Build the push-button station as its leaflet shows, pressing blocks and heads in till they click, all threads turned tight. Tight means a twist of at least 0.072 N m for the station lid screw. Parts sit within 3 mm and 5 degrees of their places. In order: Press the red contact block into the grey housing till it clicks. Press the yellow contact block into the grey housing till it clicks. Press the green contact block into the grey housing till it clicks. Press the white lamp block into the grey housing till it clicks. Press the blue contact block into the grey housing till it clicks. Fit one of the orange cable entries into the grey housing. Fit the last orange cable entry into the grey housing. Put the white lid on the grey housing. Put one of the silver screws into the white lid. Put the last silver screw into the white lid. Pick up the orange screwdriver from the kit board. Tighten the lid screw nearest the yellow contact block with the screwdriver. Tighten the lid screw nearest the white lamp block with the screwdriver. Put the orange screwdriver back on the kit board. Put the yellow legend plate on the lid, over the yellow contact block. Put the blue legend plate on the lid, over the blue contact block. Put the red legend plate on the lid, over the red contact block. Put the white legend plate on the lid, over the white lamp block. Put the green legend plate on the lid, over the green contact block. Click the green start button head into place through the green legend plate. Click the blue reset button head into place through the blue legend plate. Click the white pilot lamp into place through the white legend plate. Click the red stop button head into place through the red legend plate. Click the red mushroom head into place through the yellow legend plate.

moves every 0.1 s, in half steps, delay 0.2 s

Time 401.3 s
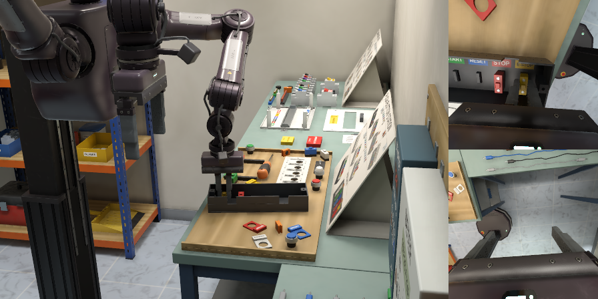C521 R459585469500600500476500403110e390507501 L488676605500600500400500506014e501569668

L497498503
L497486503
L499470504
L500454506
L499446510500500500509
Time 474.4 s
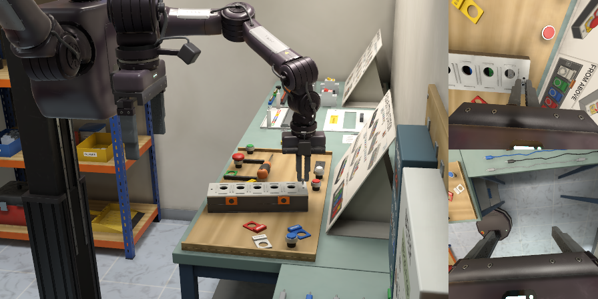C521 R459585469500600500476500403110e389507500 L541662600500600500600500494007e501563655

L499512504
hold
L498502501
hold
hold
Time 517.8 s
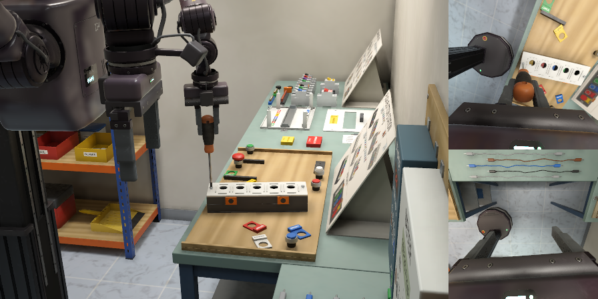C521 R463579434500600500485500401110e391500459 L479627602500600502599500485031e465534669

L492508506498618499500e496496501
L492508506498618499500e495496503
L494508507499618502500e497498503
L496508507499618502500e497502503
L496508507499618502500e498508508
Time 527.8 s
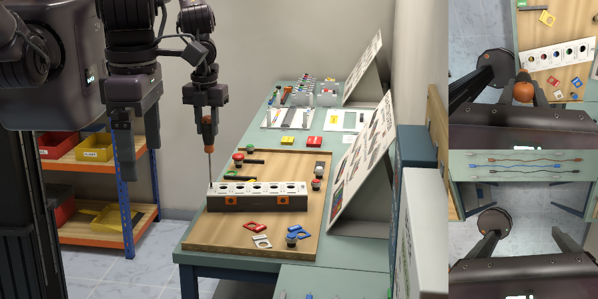C521 R463579434500600500485500401110e391500459 L479627603501600502583500445031e464534670

L494508507499618502500e497498503
L494508507499618502500e496502505
L496508507499618502500e498508508
L498508508499618502500e496506507
L498508508499618502500e497500503
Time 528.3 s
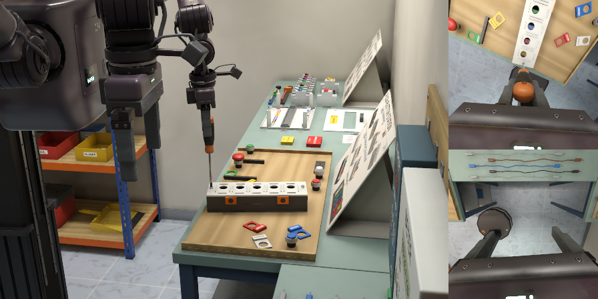C521 R463579434500600500485500401110e391500459 L478627604501600501489501401031e463533671

L498508508499618502500e498498501
L500508506500618500500e498494499
L500508506500618500500e499492498
L501508504500618500500
L501508504500616500500
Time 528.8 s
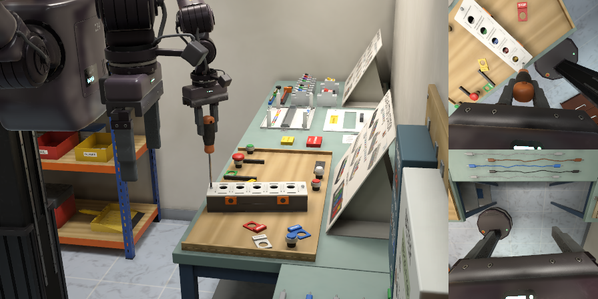C521 R463579434500600500485500401110e391500459 L479627605501600499403500475031e461531672

L503508503500618500500
L501508502500618500500e505490489
L502508501500618500500e506486485
L500508500500618500500e508490486
L500508500500610500500e508490488
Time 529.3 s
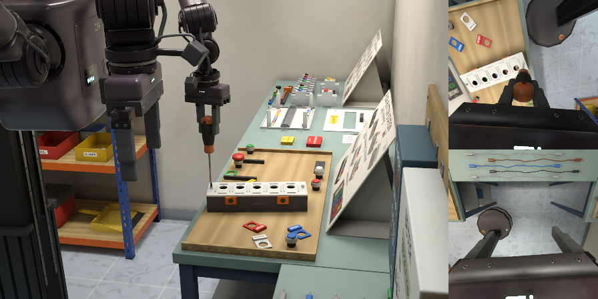C521 R463579435500600500485500401110e391500459 L480627604499600499434500575031e462528670

L499508502498568499500e503492490
L499508502498524499500e503500497
hold
hold
L497502503499498498500
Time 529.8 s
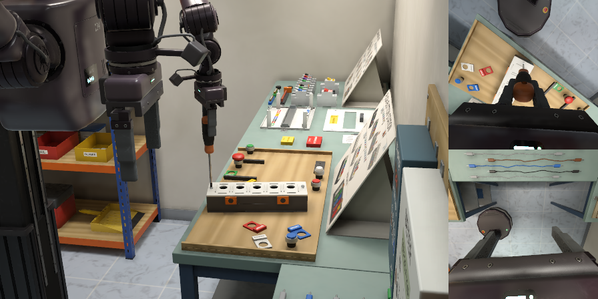C521 R463579435500600500485500401110e391500459 L480628604498600500469500595030e462526669

L496498505499488498500
L496498505500450500500
L496498505500408500500
L494498505500390500500e498510508
L494498507500386500500
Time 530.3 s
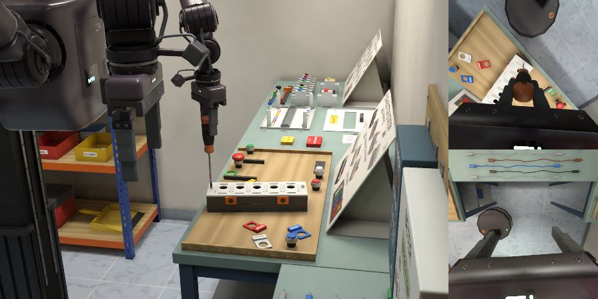C521 R463579435500600500485500401110e391500459 L480627605499600499428500569030e461528671

L494500505500386500500
L493500502500386500500e502506501
L493500502502386501500
L493500502502386501500
L493500502502386501500
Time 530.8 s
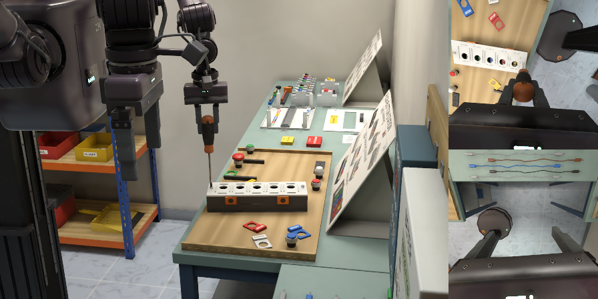C521 R463579435500600500485500401110e391500459 L479627605500600499402500479031e461531672

L494500500500386500500e506502495
L494500500500384500500
L494498498500384500500
L496500499499386502500e509502492
L499500498499386502500
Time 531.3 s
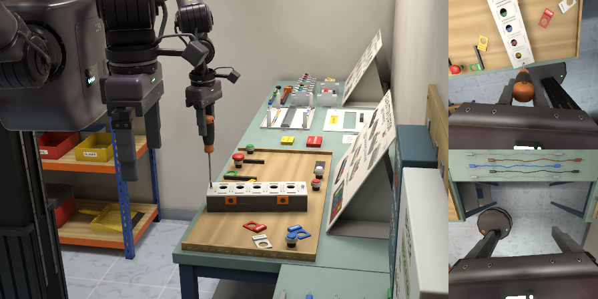C521 R463579435500600500485500401110e391500459 L478627604502600500484500401031e462533672

L499500498499386502500
L499500498500386500500
L499500498500384500500e508502494
L499500498500386500500
L501498498499386502500
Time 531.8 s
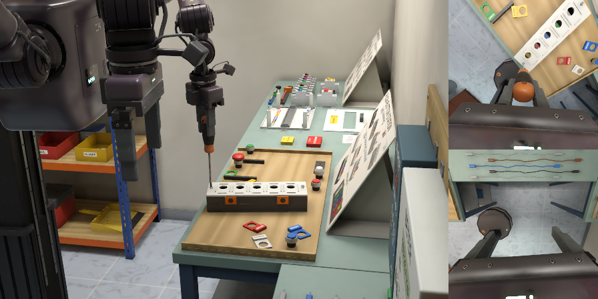C521 R463579435500600500485500401110e391500459 L478627604501600501573500432030e464534671

L502498501498386501500e502508501
L502500501498386499500e500496500
L502500501500394500500e502486494
L499504502500434500500
L498506501500484500500
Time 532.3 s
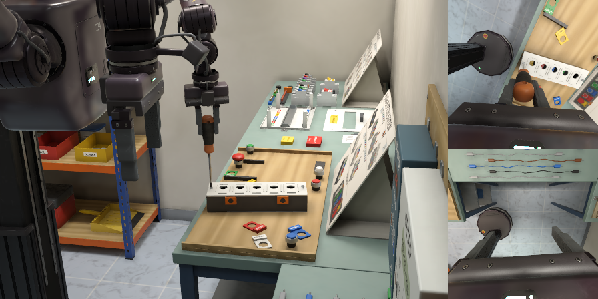C521 R463579435500600500485500401110e391500459 L479627603499600501593500537031e465534670

L496506501498544499500
L493508502498592501500e499494498
L493508502498614501500
L493508502499618502500
L493508504499618502500e498494499
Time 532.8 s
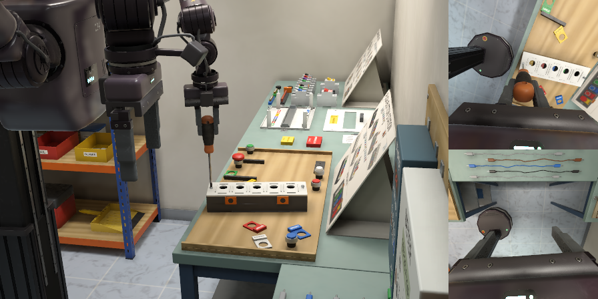C521 R463579435500600500485500401110e391500459 L479628603500600502597500474031e464532669

L492508506498618501500e494502507
L494508507498618501500
L494508507499618502500
L496508507499616502500
L496508507499618502500e495498503
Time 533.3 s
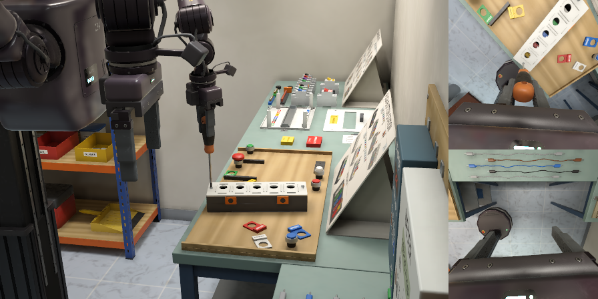C521 R463579435500600500485500401110e391500459 L478628604502600501532500405031e463531670

L498508508499618502500e496494501
L498508508499618502500e498496501
L498508506499618502500e498496499
L500508506499618502500e499496498
L500508506500618500500
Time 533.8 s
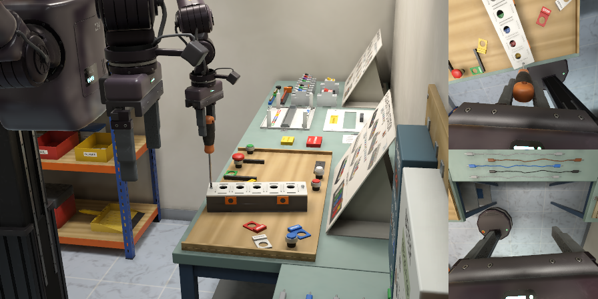C521 R463579434500600500485500401110e391500459 L478628605501600499430500428031e461530671

L501508504500618500500
L501508504500618500500
L501508502500618500500e509512498
L501508502500618500500e509514498
L502508501500618500500
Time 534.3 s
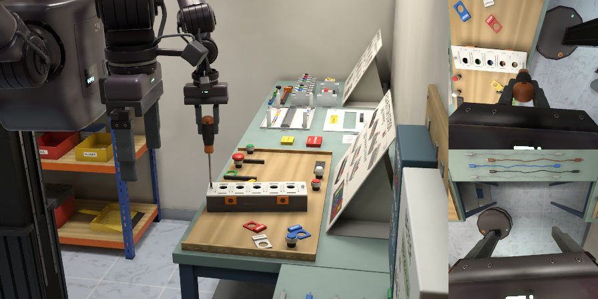C521 R463579434500600500485500401110e391500459 L479628605500600499408500539031e461530672

L500508500500618500500
L500508500500608500500
L499502502500566500500
L497498503498512499500
L496498505498454499500e494500505
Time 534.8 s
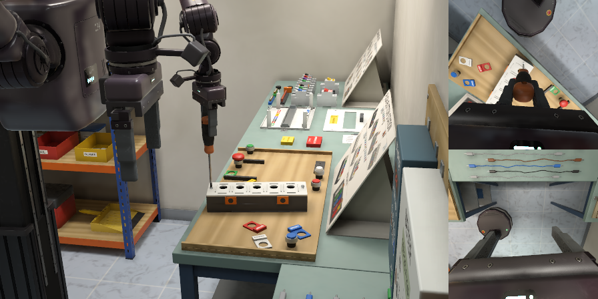C521 R463579434500600500485500401110e391500459 L480628604498600500466500594031e462529670

L496498505501408498500
L494498505501390498500
L494498505500386500500
L494500505500386500500e501508504
L495500503500386500500
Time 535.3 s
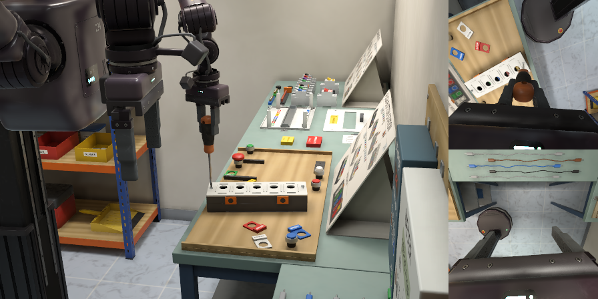C521 R463579435500600500485500401110e391500459 L479627605500600499405500532031e461532672

L495500503500386500500
L493500502500384500500e502506499
L494498500500386500500e504496495
L494498500502386501500e507492491
L494500498502386501500
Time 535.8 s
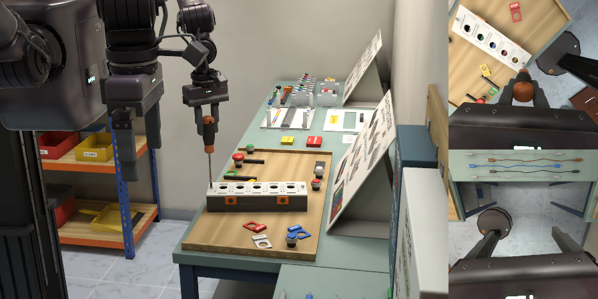C521 R463579435500600500485500401110e391500459 L479627605501600499420500440030e461533673

L494500498500386500500
L496500499500384500500e508502494
L496500499500386500500
L499500498500386500500
L499500498499386502500e508502494
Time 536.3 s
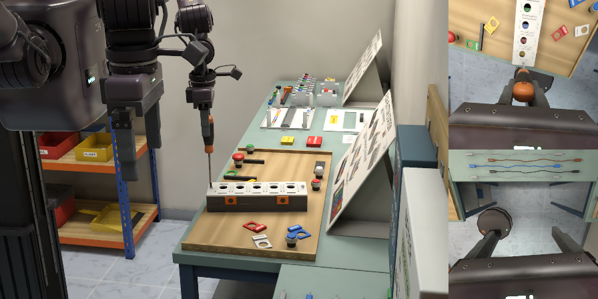C521 R463579435500600500485500401110e391500459 L478627604501600501517500401031e463534672

L501500498499386502500
L499500498500386500500
L500500500500384500500
L502500501498384499500e502506501
L502502501498386499500e501494498
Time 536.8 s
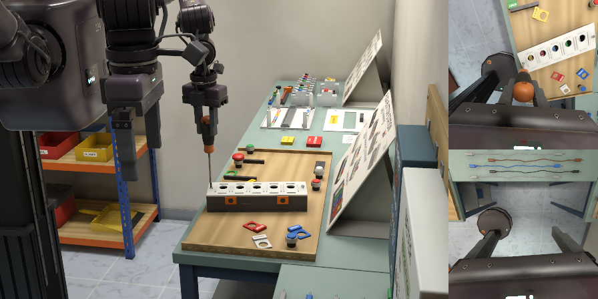C521 R463579435500600500485500401110e391500459 L479628603500600502595500469031e465536671

L502504501500394500500
L499506502500434500500
L498506501498476499500
hold
hold
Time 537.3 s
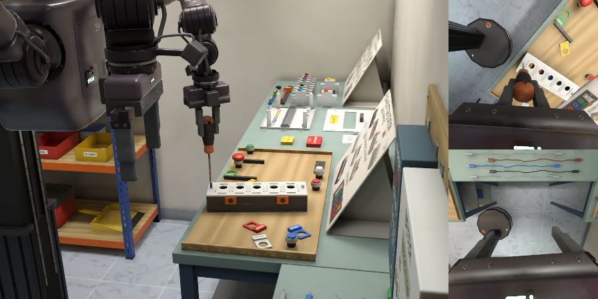C521 R463579434500600500485500401110e391500459 L479628603500600502591500541030e465536670

L497506503498548501500e498494499
L494508505498594501500
L493506504500608500500
L493506504500610500500
L494506507499610502500e498494499
